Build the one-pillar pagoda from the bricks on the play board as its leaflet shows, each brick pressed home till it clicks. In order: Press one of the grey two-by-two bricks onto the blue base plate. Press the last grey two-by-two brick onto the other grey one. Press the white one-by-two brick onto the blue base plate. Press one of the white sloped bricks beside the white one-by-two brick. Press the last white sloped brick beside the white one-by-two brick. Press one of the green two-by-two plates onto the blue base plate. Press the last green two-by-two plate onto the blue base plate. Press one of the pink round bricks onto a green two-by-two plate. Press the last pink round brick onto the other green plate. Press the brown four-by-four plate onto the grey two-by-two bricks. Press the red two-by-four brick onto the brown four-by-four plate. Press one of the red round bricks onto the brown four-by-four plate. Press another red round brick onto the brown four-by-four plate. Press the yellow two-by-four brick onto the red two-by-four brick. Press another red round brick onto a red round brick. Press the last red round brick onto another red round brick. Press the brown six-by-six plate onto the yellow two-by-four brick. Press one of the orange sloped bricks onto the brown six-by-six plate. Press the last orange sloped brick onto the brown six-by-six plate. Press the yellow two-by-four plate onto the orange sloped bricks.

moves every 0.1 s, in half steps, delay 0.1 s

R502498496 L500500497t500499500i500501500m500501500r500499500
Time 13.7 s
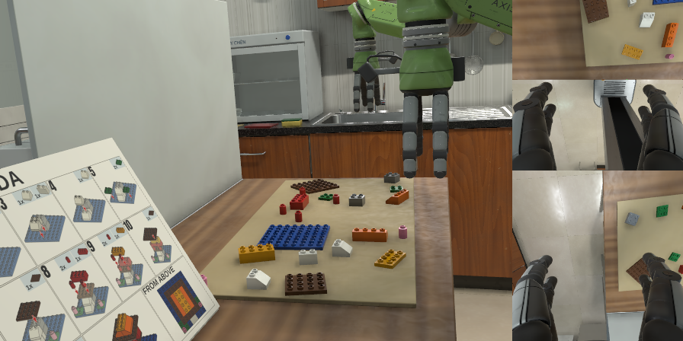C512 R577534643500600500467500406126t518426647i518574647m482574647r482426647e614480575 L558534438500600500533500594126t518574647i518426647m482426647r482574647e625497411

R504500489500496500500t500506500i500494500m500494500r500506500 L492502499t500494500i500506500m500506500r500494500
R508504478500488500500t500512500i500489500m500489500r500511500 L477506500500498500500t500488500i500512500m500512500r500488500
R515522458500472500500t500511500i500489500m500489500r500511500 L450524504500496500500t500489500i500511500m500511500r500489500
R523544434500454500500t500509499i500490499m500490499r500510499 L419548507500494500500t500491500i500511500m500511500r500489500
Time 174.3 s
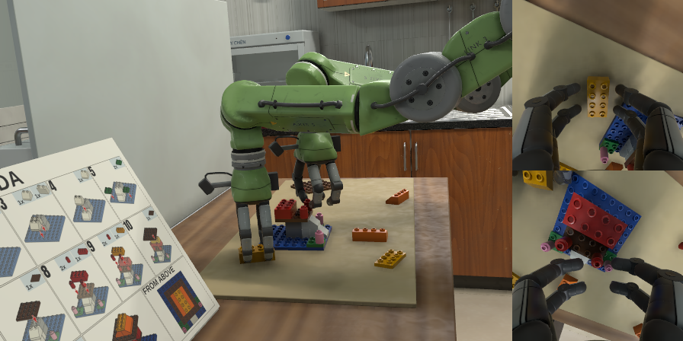C512 R525569514499600500473500596034t519475631i518525631m482525630r482475631e602517518 L494579484500600500491500600048t518532647i518468647m482467647r482533647e563510450

R501476502t500492502i500508502m500509503r500491502 Lt500487500i500512500m500512500r500488500
R503470510500506500500i500507502 Lt500487500i500512500m500512500r500488500
R503472523500514500500 Lt500497500i500505500m500506500r500494500
R501480547500528500500 Lt500492496i500513495m500512495r500488495
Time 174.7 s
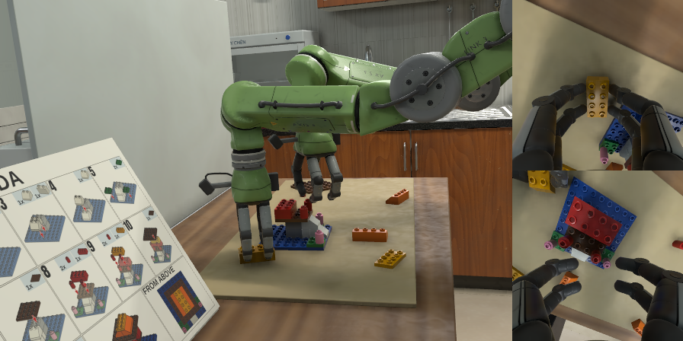C512 R525564515499600500477500597049t519467633i518533633m482533633r482467632e602516519 L494579484500600500491500600028t518521648i518477648m482477647r482522647e563510450

R501488570500542500500 Lt500481491i500529487m500527488r500473488
R501500590500554500500 Lt500471485i500540477m500539478r500461478
R501514606499562498500 L503492500
R503522612499566498500 L503482500
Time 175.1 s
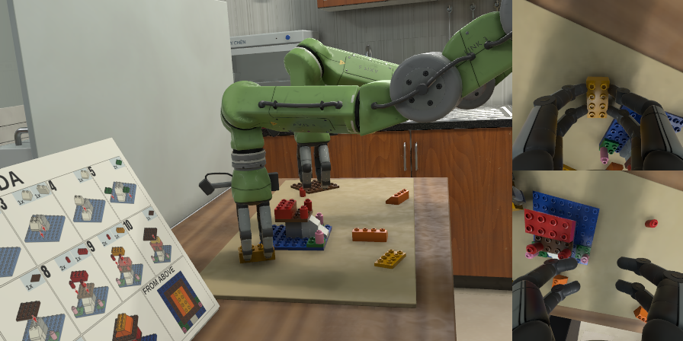C512 R525563532499600500511500599051t519467633i518533633m482533633r482467633e601516526 L494579484500600500491500600025t518520646i518479646m482479646r482520646e563510449

R503520614502566499500 L503472500
R501520613503566500500 L504456505500492500500r500463480
R503520612503566500500 L509440511500482500500
R503520612501564502500 L518432524500466500500
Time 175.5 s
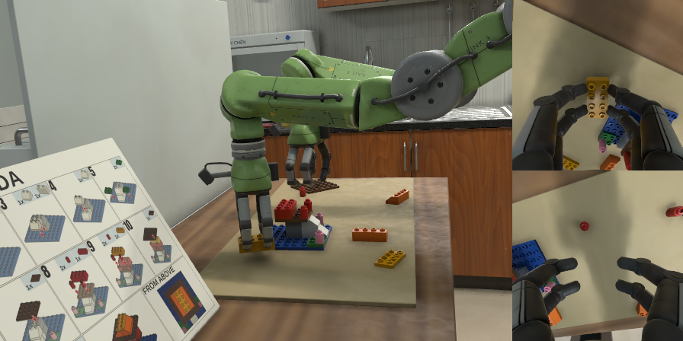C512 R525569557500600499558501581051t519467633i518533633m482533633r482467633e598515535 L494571485500600500487500599025t518520646i518479646m482479646r482520646e564508450

R501520608501562502500 L525428536500448500500
R501518596503554500500 L532440548499432498500
R503516579503544500500 L536458556499420498500
R502516554503530500500 L538474559499416498500
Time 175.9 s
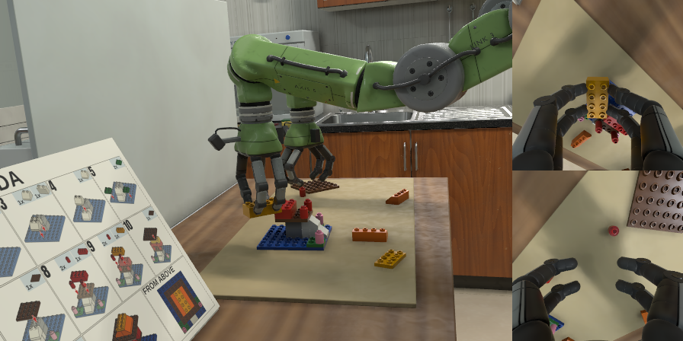C512 R525574581500600499589500545051t519467633i518534633m482533633r482467633e594511545 L501557496499600500440500580025t518520646i518479646m482479646r482520646e566506454

R500512530501516502500 L539486556500418497500
R501510512501508502500 L534496547502428499500
R501508502 L529504538500440500500
L521512524500458500500
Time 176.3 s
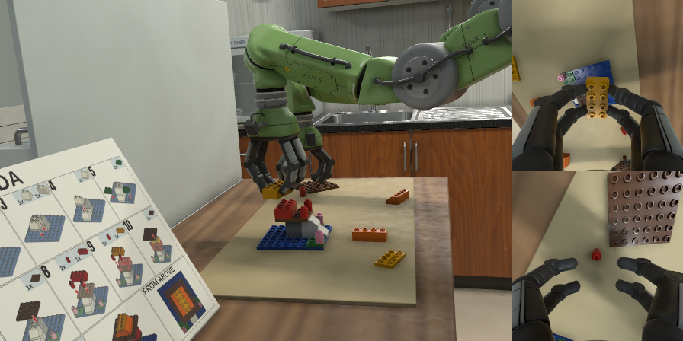C512 R525577586500600499593500538051t519467633i518534633m482533633r482467633e592510548 L508556507500600499407500537025t518520646i518479646m482479646r482520646e568507459

L511516514502474499500
L506512505502488499500
hold
R502498496
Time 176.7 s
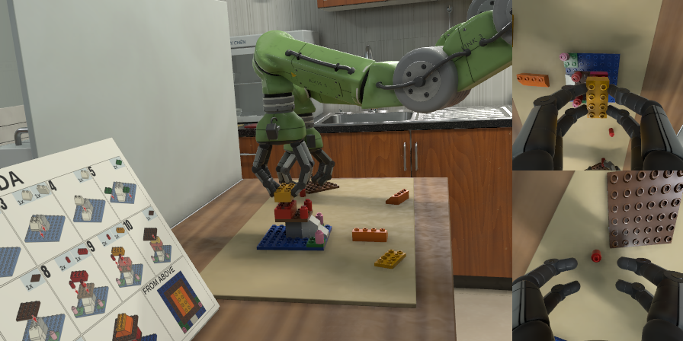C512 R525577586500600499593500538051t519467633i518534633m482533633r482467633e593510548 L510558509500600500403500525025t518520646i518479646m482479646r482520646e568508460

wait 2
R502498499
L500498497
R500498497
hold
